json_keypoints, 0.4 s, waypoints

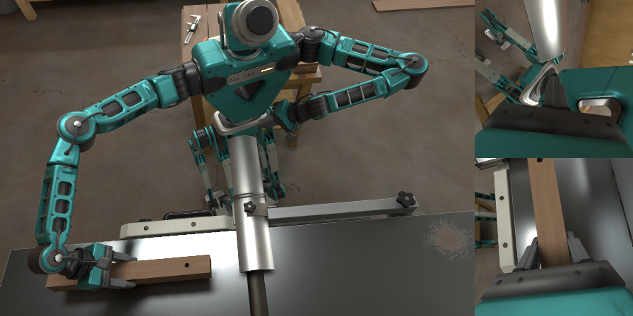R 473 -502 917, 17 54 -82, 95 -30 0, 51. L 165 14 922, -49 -58 -65, -44 -48 76, 0. Camera 763 -306 1769, -50 19 -84, 38 93 -1
{"right": {"points": [453.0, -567.2, 1015.6, 439.3, -491.3, 917.1, 507.0, -512.5, 916.9]}, "left": {"points": [224.6, 83.4, 999.7, 160.9, 9.4, 929.3, 169.8, 18.9, 914.1]}}

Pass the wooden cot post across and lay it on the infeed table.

{"right": {"points": [452.7, -573.9, 976.2, 443.8, -499.7, 877.4, 502.0, -518.0, 877.3]}, "left": {"points": [208.0, 61.4, 954.3, 143.0, -12.1, 884.5, 151.8, -2.3, 869.0]}}
